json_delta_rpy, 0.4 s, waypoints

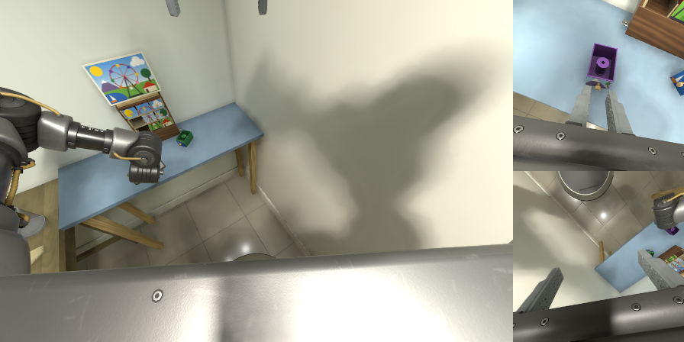R 441 31 570, 0 0 -100, 0 100 0, 110. L 529 409 63, 53 47 -71, 66 -75 0, 23. Base. Camera 120 -4 637, 55 -3 -84, -6 -100 0

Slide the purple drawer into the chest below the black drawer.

{"right": {"position": {"x": 0.2, "y": -0.2, "z": 0.0}}, "left": {"position": {"x": 15.1, "y": 12.2, "z": -32.6}, "rotation": {"roll": 0.1, "pitch": 0.1, "yaw": 0.0}}, "base": {"forward": 0.1, "left": 0.0, "turn_left": 0.0}}
